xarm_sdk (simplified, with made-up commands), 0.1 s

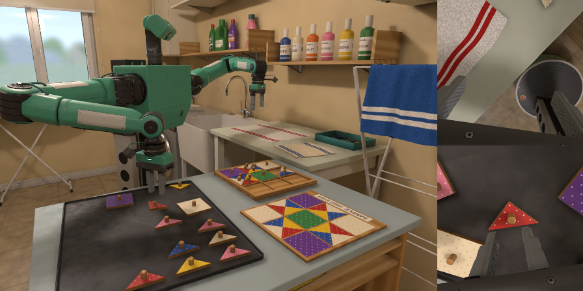R 426 -451 65, -1 0 -100, -100 -5 1, 31. L 405 411 222, 0 0 -100, 0 -100 0, 110. Base. Camera 1020 -1093 439, -48 84 -26, 87 50 -1
right.set_servo_cartesian([425.5, -450.6, 65.0, 179.6, 0.1, -86.9])
right.set_gripper_position(237)
left.set_servo_cartesian([405.0, 411.0, 222.2, 179.9, 0.1, 0.1])
left.set_gripper_position(850)
base.move(0.0, 0.0, 0.0)

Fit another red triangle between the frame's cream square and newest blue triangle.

right.set_servo_cartesian([422.0, -457.9, 54.2, 179.5, 0.1, -87.9])
left.set_servo_cartesian([405.3, 411.2, 222.0, 180.0, 0.0, 0.1])
